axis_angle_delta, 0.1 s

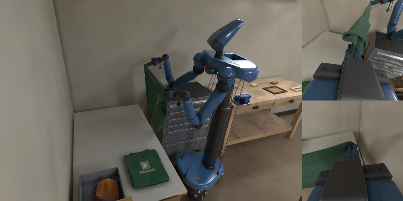R 536 -531 539, 92 -8 -38, -5 -100 8, 2. L 503 67 499, 34 -91 -26, -94 -32 -11, 7. Base. Camera 1012 1442 1206, -23 -85 -48, -97 25 3

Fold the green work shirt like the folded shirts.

right position: -0.1 -0.2 -3.3; rotation: -0.07 1.00 0.00 4.3; gripper: 0.3
left position: -0.2 0.0 -3.4; rotation: 1.00 -0.03 0.00 2.2; gripper: 0.4
base: 0.0 0.0 0.0
